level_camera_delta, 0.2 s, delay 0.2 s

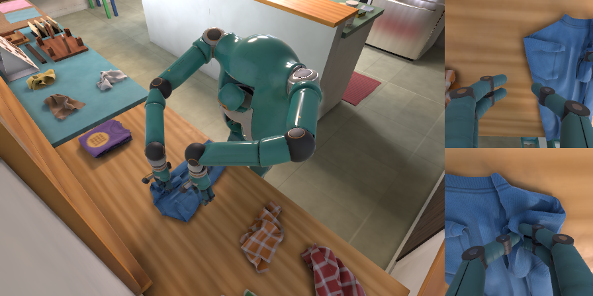R -247 963 637, 1 100 -1, -70 1 72, 0, tips 0 -6 142, 12 7 144, -12 7 144. L -83 849 527, 0 100 0, -68 0 73, 36, tips 0 27 145, 12 -26 147, -12 -26 147. Base. Camera 1761, 0 74 67, 100 0 0

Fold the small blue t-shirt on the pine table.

R506488494t500520488i500483492m500483491 L500500500500500500499t500501500i500500500m500499500 B500500500
